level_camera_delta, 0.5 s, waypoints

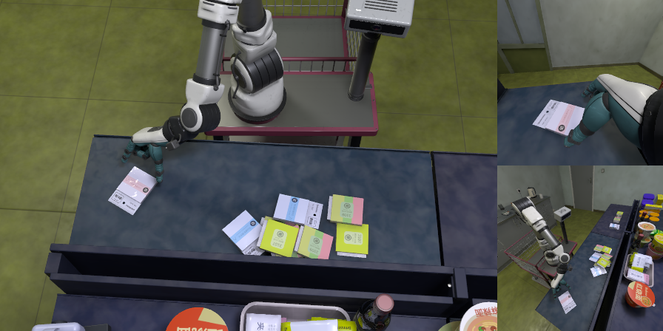R -288 1256 655, -27 86 -43, -86 -1 51, 63, tips 15 -6 124, 15 100 125, 6 43 71, -10 42 61. Camera 1306, -2 89 46, 100 2 0

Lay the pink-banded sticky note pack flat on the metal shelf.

R524437527500500500499t500500500i500500500m500501503r500499505
